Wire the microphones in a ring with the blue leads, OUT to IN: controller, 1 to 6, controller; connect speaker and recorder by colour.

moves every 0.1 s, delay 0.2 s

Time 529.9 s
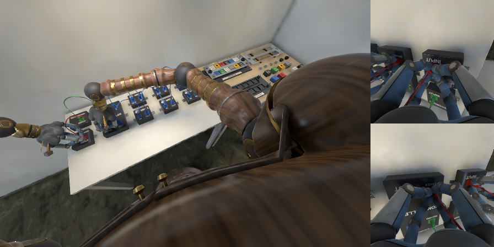C561 R378673339472595487407477530010t500488674i516494676m495518677r490501673e501600369 L343673320534592522473531409007t500511676i516503678m497484677r490500675e329556214

R502498500502501493500t500493502i506502501m502506500r491500502 L501501500t500502500i502500500m500499500r498500500
Rt500490503i507504502m503508501r488499504 Lt500507501i505499500m501495500r492500501
Rt500490504i508504502m504508502r487499504 Lt500509502i507498501m502492501r489500503
Rt500493503i505504502r491499504 Lt500512504m503493502r490500503
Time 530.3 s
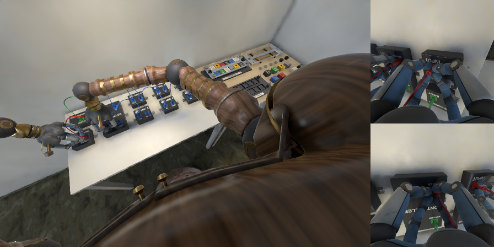C561 R379672340484598491406488530018t500483675i520495676m496520676r485501674e493595366 L343674320534592522473532409012t500513675i519503677m497482677r488500675e330556214

Rt500495502 Lt500512505i503498501m502496502r493500503
R501499499i502501501m501502501r497499501 Lt500512505r494500502
R500499499501500498500 Lt500512505r495500502
R499498498502500497500i501500501 Lt500513505r494500502
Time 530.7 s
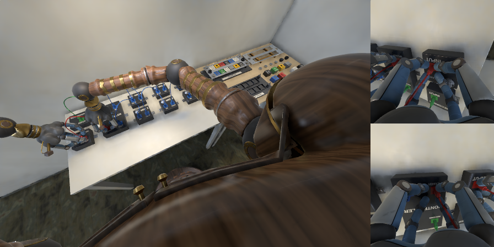C561 R378672340484598492406487530033t500473678i526500678m500526678r474500678e492595366 L343673320534592522473532409025t500520676i525501678m499475679r478500677e329556214

R495497496501500498500 Lt500513506
R493496495 Lt500514506r495501502
R495496496r499500501 Lt500514506r495501502
R498496498 Lt500515507r496501503
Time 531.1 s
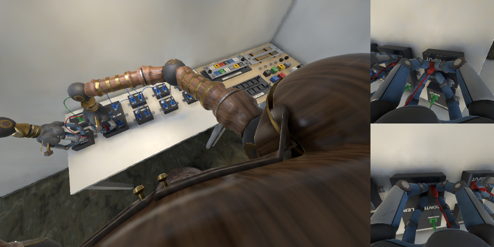C561 R377672339487599493405490530035t500473679i528500679m500528679r473500678e489593364 L343673320534592522473532409028t500522676i525500678m499475679r476500678e329556214

Lr496501503
Lt500516507
L501504497
Lt500516506r495500502
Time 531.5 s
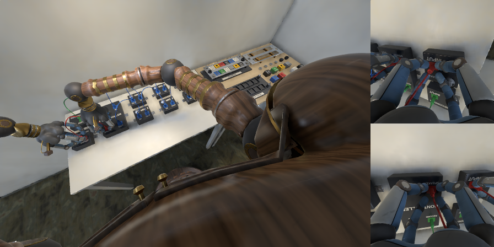C561 R375670338487599493405490530035t500473679i528500679m500528679r472500679e487593363 L343672321534592522473532409029t500523678i525500678m499475679r475500679e329556215

Rt500502500i497500499m500498500r504500499
R501500500t500504500i494500499m500495500r506500499 Lt500517506
Rt500504500i495500500r505500500
R501500500501501499500t500504500i496500500m500495500r504500500
Rt500504500i496500500m500495500r504500500 Lt500517507r496500501
R500499499500500500500t500504500i495500500m500495500r505500500
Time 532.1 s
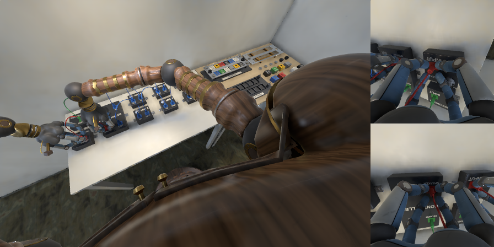C561 R375671338487599493405490530029t500476679i523500679m500524679r476500679e487593363 L343672321534592522473532409029t500524678i525500678m499475679r475500679e329556214

Rt500504500i495500500m500495500r505500500
Rt500504500i495500500m500495500r505500500
Rt500504500i495500500m500495500r505500500
R501501500t500504500i495500500m500494500r505500500
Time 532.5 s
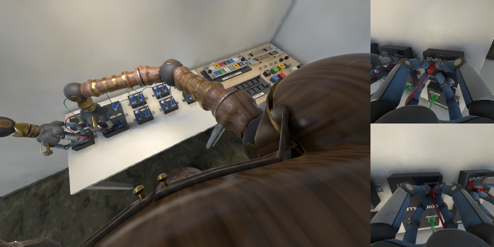C561 R375671338488599493405491531018t500481679i519500679m500519679r481500679e486593363 L343672321534592522473532409030t500524678i525500678m499475679r473500679e329556215

R501503500t500504501i494500500m500499500r503500500e499499499 Lr498501500
R502506499t500501500i498501499m500497499r502500499 Lr499501500
R502507500t500508495i485501491m500484491r515500491
R501509500t500517488i473500481m500471481r528500481
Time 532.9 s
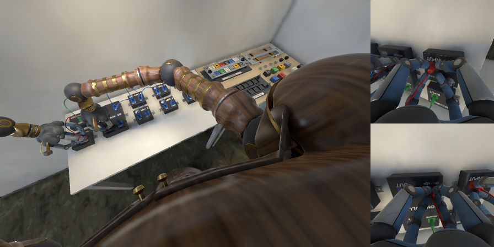C561 R375671338488599493405490531011t500485679i515499680m500515680r484500680e486592363 L343672321534592522473532409030t500524678i525500678m499475679r473500679e329556215

R501509500t500523484i465500473m499463472r536500473 Lr500501500
R502510499t500522485m499465473r535501475 Lr501500500
R502510499i466501475m499465474 Lt500516506
Rr534501475 Lr502500500
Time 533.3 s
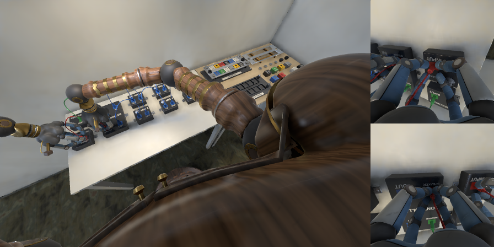C561 R375673339487599493405490531007t500487677i513500678m501514679r486499678e486593363 L343672321533592522473532409030t500524678i525500678m499475679r473500679e329556215

R502510500
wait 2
R502506500
R502502499t500516490i474500482m499473482r526500483
R502502499t500506497i490500495m500490495r510500495
Rt500499500i501500500m500501500r499500500
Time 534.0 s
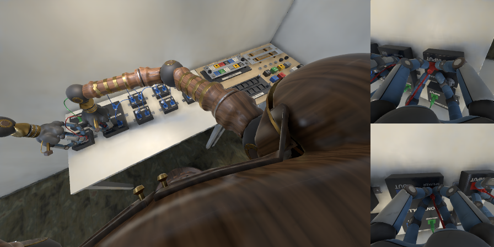C561 R375673339487599494405490531007t500487677i513500678m501514679r486499678e486593363 L343672321533592522473532409029t500524678i525500678m499475679r475500679e328556215

R502502499t500499500i501500500
Rt500498499i501500499m500501499r499500499
Rt500498499i502500499m500501499r498500499
Rt500494500i507500500m500506500r495500500
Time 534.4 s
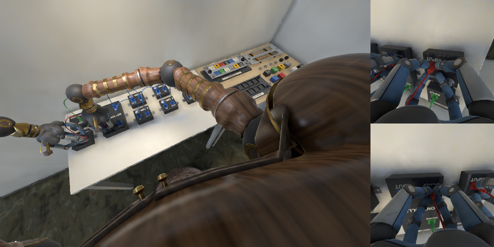C561 R375673338488599494405490531011t500485678i515500679m501516679r484499679e486593363 L343672321534592522473531409029t500524678i525500678m499475679r475500679e329556215

Rt500490501i512500500m499511499r489500500
Ri509500501m499510500r491500501
R501499500t500495501m499505500r494501501
Rm500501501r498501501
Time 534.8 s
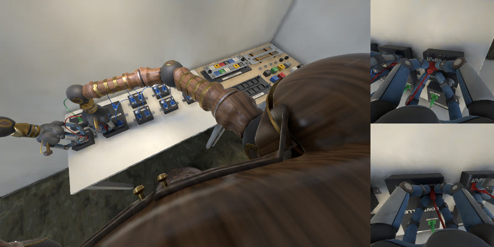C561 R375673338488599493405490531026t500477678i523500678m500523678r478499678e486594363 L343672320534592522473531409029t500524678i525500678m499475679r475500679e329556215

R501498500
R501497500
hold
Lt500516506
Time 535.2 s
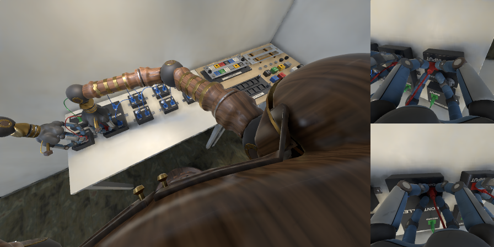C561 R375673338488599493405491531032t500474678i526500679m500526679r474500679e486594363 L343672320534592522473531409029t500524678i525500678m499475679r475500679e329556215

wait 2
R501495499 L501501498
R501489499t500498500i502500500m500502500r498500500 L501495498t500519506i503500501m501498500r498500500
R502478500e499488503 L501482497499500501500t500518505e501485501
R503466500e500482506 L501468498498499503500i502500500m500498500e502470504
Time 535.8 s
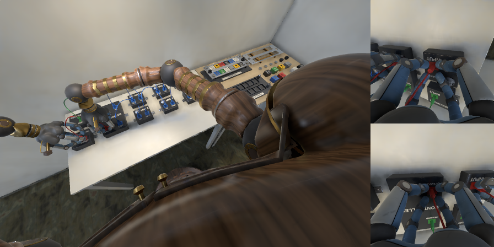C561 R375672338488599493405491531032t500474679i526500679m500526679r474500679e486593363 L343672320534592522473531409033t500527679i525500678m500475679r475500679e329556214

R505453501500500501500e502478507 L502451499496499506500t500495498e506457507
R507445502499500502500e504476508 L502441499493500508500t500487496e510448511
R509442504e506474509 L501438497493501510500t500487496e510456506
R514446504499499501500e508476509 L500441492493503510500e508473495
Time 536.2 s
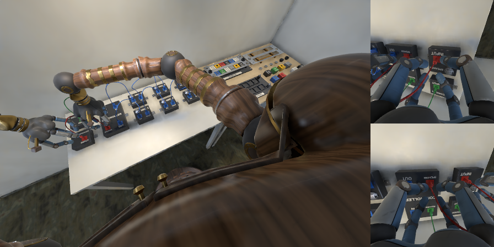C561 R377655339487599493405489531035t500472679i527500679m500528679r472500679e488586366 L343656319527595518472525407046t500538682i527500679m500473679r473500679e332542215

R525458505500497500500e518482513 L497451479495508509500t500497499e503495479
R538471508501495499500e529489517 L494462466497514508500e502502467
R551483511501493499500e540495520 L492472454499520507500e502511455
R560490513501492499500e548499520 L492477446499524506500e506509449
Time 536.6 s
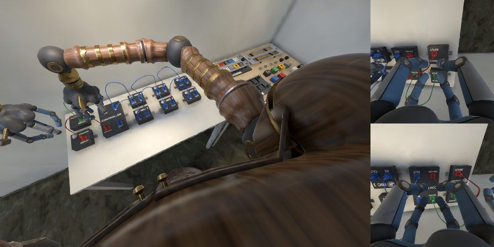C561 R385634341485599493405488528035t500472679i527500679m500528679r472500679e494575371 L341632313514599508461513409036t500528679i527500679m500472679r473500679e335527210

R563494514501491498500e550501518 L492480443499526506500
R563495514501491498500e551501515 L492480444498526506500
R562495514501492498500e551500512 L492481446498525505500
R562494514502492497500e551499509 L493484451498522504500e515507458
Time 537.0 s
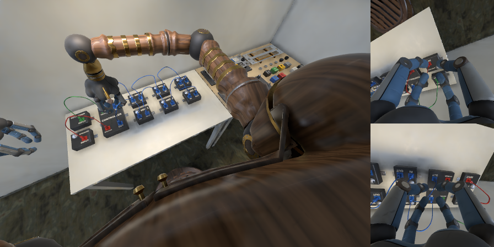C561 R410629347487599494402488516036t500472679i527500679m500528679r472500679e516574381 L337622290505600504430506429036t500528679i527500679m500472679r473500679e339527188

R562494513502491497500e552498506 L495489463498516503500e508520468
R561494513501491497500e554498504 L497493477498510502500e504514482
R562495515501492497500e556498500 L499497490498505501500e500507495
R563495515501492498500e557498497 Le498501502
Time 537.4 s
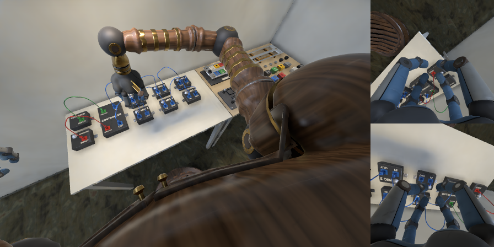C561 R437626353489599496401489503036t500472679i527500679m500528679r472500679e540573386 L334616271500600501413501451036t500528679i527500679m500472679r473500679e346529169

R562494514501492498500e558497494 L502499500
R562494513501491497500 L502499499500500500500
R562494512501491497500
R562494513501492498500
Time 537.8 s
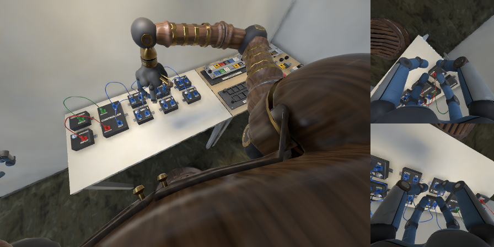C561 R463623360492600497401491490036t500472679i527500679m500528679r472500679e566571384 L333615270499600500411499454036t500528679i527500679m500472679r473500679e347529167

R562494513501492498500e557498478
R562494514501492497500e556495475
R562494514501491497500e557480471
R562495513500491497500e557477467
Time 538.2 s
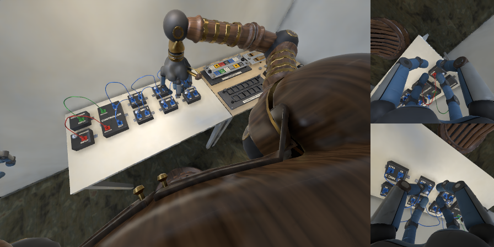C561 R487621365494600498402493479036t500472679i527500679m500528679r472500679e593572377 L333616270500600500411500454036t500528679i527500679m500472679r473500679e347530167

R562494513501492497500e552488464
R561493513501492498500e550483460
R560494513501492498500e546475457 Le498500503
R556494512501493498500e537485460
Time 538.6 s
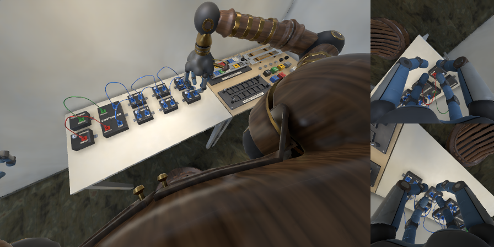C561 R514618371497600499406497466036t500472679i527500679m500528679r472500679e618566362 L333616270500600500411500454036t500528679i527500679m500472679r473500679e346530167

R544495509500494498500e526498470
R531496506500496498500e516498480
R516499503
hold
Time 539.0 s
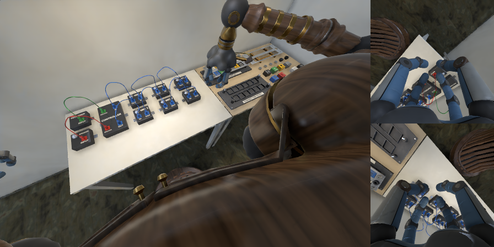C561 R538616377499600499411499455036t500472679i527500679m500528679r472500679e635560344 L333616270500600500411500454036t500528679i527500679m500472679r473500679e346530168

hold
R500499499
hold
hold
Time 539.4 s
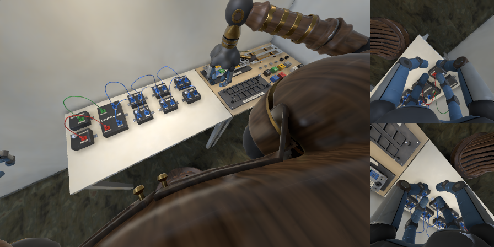C561 R541615378500600500411500454036t500472679i527500679m500528679r472500679e637559341 L333615270500600500411500454036t500528679i527500679m500472679r473500679e346530167

hold
hold
hold
hold
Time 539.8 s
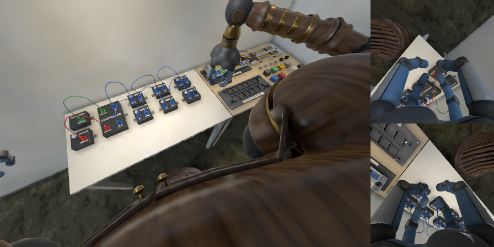C561 R541615378501600500411500455036t500472679i527500679m500528679r472500679e637559341 L333615270500600500411500454036t500528679i527500679m500472679r473500679e346530167

hold
hold
hold
hold
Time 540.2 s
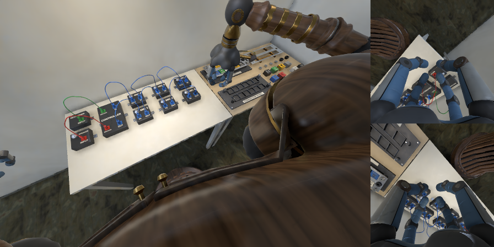C561 R541615378501600500411500455036t500472679i527500679m500528679r472500679e637559341 L333615270500600500411500454036t500528679i527500679m500472679r473500679e346530167

done
